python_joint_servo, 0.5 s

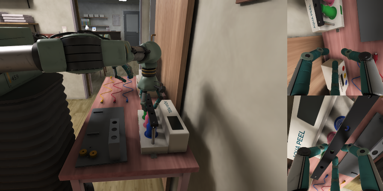R joints 95 3 -102 57 -110 99 23, 604 0 143, 1 0 -100, -100 0 -1, 37, tips 0 -29 146, 21 13 146, -22 13 146. L joints 54 55 -39 127 98 -108 109, 511 252 200, 53 -21 -82, -82 -36 -44, 38, tips 0 27 146, 23 -13 147, -23 -13 147. Torso joints 362. Base. Camera 528 -599 475, 8 91 -42, 100 -8 2
right.servo_j([1.657, 0.050, -1.780, 1.000, -1.926, 1.721, 0.406])
right.gripper.move(0.037)
right.move_thumb(0.000, -0.029, 0.146)
right.move_index(0.021, 0.013, 0.146)
right.move_middle(-0.022, 0.013, 0.146)
left.servo_j([0.935, 0.956, -0.678, 2.216, 1.707, -1.893, 1.903])
left.gripper.move(0.038)
left.move_thumb(0.000, 0.027, 0.146)
left.move_index(0.023, -0.013, 0.147)
left.move_middle(-0.023, -0.013, 0.147)
torso.move(0.362)
base.move(0.000, 0.000, 0.000)

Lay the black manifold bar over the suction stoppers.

right.servo_j([1.639, 0.051, -1.782, 1.001, -1.932, 1.704, 0.417])
right.gripper.move(0.022)
right.move_thumb(0.000, -0.024, 0.145)
right.move_index(0.020, 0.008, 0.145)
right.move_middle(-0.021, 0.010, 0.145)
left.servo_j([1.024, 0.864, -0.830, 2.268, 1.757, -2.004, 2.057])
left.gripper.move(0.037)
